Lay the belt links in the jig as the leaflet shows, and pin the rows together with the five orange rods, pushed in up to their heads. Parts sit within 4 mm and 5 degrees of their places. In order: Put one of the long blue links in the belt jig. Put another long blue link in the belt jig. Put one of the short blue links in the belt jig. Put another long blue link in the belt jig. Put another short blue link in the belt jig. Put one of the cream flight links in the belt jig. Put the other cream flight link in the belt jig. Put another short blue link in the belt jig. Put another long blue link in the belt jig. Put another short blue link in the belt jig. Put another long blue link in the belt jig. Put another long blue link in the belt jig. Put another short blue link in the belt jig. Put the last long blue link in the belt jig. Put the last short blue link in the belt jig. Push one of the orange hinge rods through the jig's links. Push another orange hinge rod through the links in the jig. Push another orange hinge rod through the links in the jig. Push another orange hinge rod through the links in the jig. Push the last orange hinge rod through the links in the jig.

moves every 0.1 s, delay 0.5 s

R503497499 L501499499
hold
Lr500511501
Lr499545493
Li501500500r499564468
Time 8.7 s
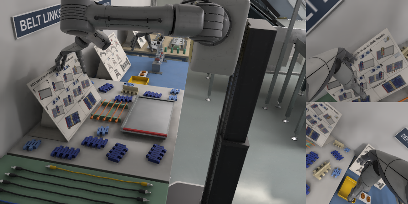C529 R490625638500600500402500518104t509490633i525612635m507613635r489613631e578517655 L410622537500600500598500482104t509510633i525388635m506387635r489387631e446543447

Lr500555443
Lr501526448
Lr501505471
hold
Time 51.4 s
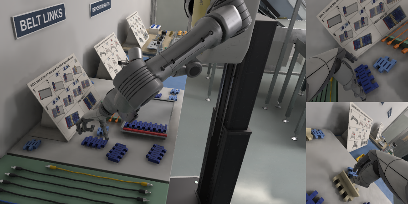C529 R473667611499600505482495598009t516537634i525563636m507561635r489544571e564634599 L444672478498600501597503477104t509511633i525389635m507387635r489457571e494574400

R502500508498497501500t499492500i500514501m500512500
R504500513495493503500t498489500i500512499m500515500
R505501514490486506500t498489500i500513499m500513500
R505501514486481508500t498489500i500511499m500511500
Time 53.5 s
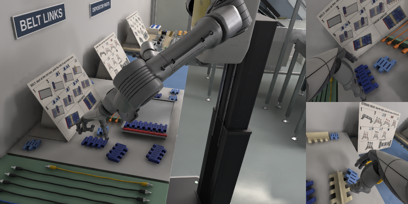C529 R475669621489596473446517582060t512513634i526589635m507589635r489544571e584623618 L444672478497600501597503477104t509511633i525389635m507387635r489457571e494574400

R501506500
hold
hold
Rt501503500i500498500m500498500
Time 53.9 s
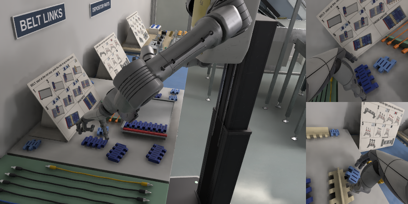C529 R475677621489596473445517582060t512513634i526589635m507589635r489544571e584624616 L444672478497600501597503477104t509511633i525389635m507387635r489457571e494574400

Rt501506500i500495500m500495500
Ri500495500
Rt501505500i500495500m500495500
Rt501504500i500495500m500495500
Rt501504500i500495500m500495500
Rt500499500i500501500m500499500
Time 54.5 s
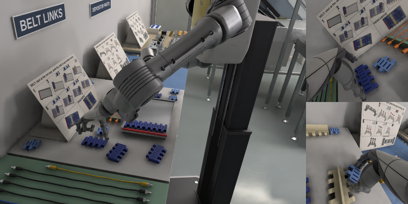C529 R475679621489596473445517582060t512513634i526589635m507589635r489544571e584624615 L444672478497600501597503477104t509511633i525389635m507387635r489457571e494574400

Rt500504499i500499500m500499499
Rt501509499i500497500m500497499r500500497
Rt501513498i499494499m500495499
Rt501511498r500500497
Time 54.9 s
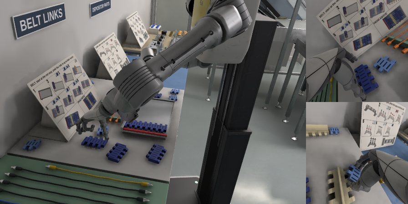C529 R475679621489596473445517582048t513519634i526582635m507582635r489544571e584624615 L444672478497600501597503477104t509511633i525389635m507387635r489457571e494574400

Rt501512498i499493499m500493499r500500497
Rt501511498r500500497
Rt501511498r500500497
Rt501511498r500501497
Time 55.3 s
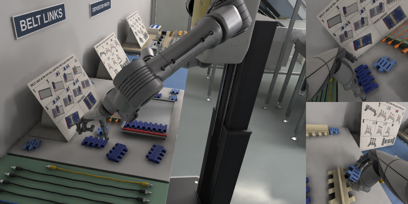C529 R475679621489596473445517582046t514520634i526582636m507582635r489544569e584624615 L444672478497600501597503477104t509511633i525389635m507387635r489457571e494574400

Rt501512498i500494499r500501497
R501498500t501512498r500501497
R501491500t501512498r500501497
R501483500t501512498
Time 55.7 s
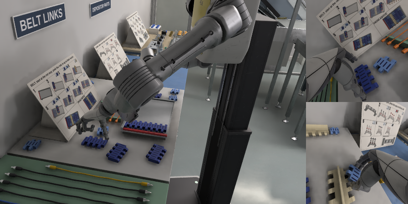C529 R475679621489596473445517582045t514520634i525582635m507582635r489544566e584624615 L444672478497600501597503477104t509511633i525389635m507387635r489457571e494574400

R501477499t501512498r500501498e498496510
R501475496500499500500t501512498r500501499
R503479487500498500500t501512498
R504485476501496499500t501512498
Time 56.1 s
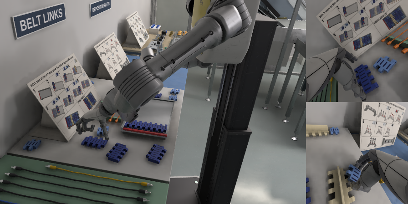C529 R475678621489596473445517582045t514520634i526581635m507581635r489545562e584624616 L444672478497600501597503477104t509511633i525389635m507387635r489457571e494574400

R506491460503492499500t501512498
R507495447505487499500t501512498
R508498439507483499500t501512498e496506488
R508499435507481500500t501512498e494506489
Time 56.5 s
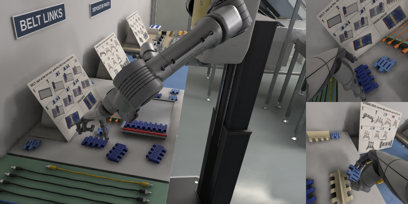C529 R475669620489596473444516581045t514520634i526581635m507581635r489546560e584623618 L444672478497600501597503477104t509511633i525389635m507387635r489457571e494574400

R508499434507481500500t501512498e492508486
R509499433507480500500t501512498e490509484
R509499433507480501500t501512498e489509483
R509500433506480502500t501512498e487510482
